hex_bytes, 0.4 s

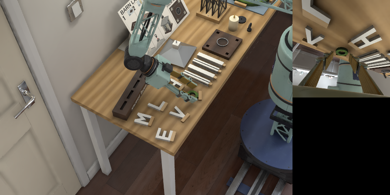R 100 1517 1190, 73 69 -5, 7 0 100, 71. Base. Camera 2334, -6 79 61, 100 7 0

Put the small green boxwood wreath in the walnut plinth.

83180182D7FD80B800B8D800800800
